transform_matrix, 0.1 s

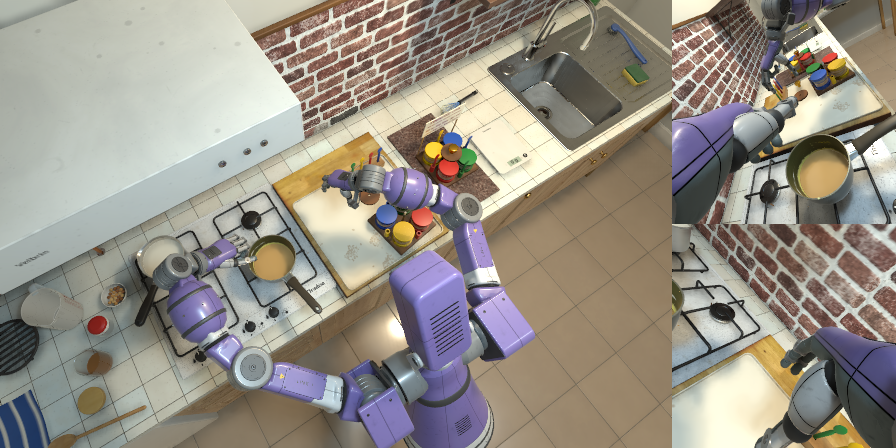R 631 -58 214, -1 1 -100, 92 38 0, 84, tips 16 -3 125, 24 97 125, 6 96 125, -10 40 66. L 558 333 299, 0 -10 -100, -31 95 -9, 0, tips 65 -95 80, 23 -80 105, 5 -84 111, -13 -79 106. Base. Camera 107 271 1411, 34 -21 -92, -51 -86 1
right matrix: -0.380 0.925 -0.006 0.631 0.925 0.380 0.007 -0.058 0.009 -0.003 -1.000 0.214; gripper: 0.084; thumb: 0.016 -0.003 0.125; index: 0.024 0.097 0.125; middle: 0.006 0.096 0.125; ring: -0.010 0.040 0.066
left matrix: -0.950 -0.313 0.002 0.558 -0.312 0.945 -0.097 0.333 0.029 -0.093 -0.995 0.299; gripper: 0.000; thumb: 0.065 -0.095 0.080; index: 0.023 -0.080 0.105; middle: 0.005 -0.084 0.111; ring: -0.013 -0.079 0.106
base: 0.000 0.000 0.000

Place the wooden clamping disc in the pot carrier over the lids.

right matrix: -0.380 0.925 -0.006 0.631 0.925 0.380 0.008 -0.058 0.010 -0.003 -1.000 0.213; middle: 0.007 0.097 0.125; ring: -0.010 0.041 0.065
left matrix: -0.950 -0.313 0.002 0.558 -0.312 0.945 -0.096 0.333 0.028 -0.092 -0.995 0.299; index: 0.023 -0.081 0.105; middle: 0.005 -0.085 0.111; ring: -0.014 -0.078 0.106
base: 0.003 -0.032 0.003
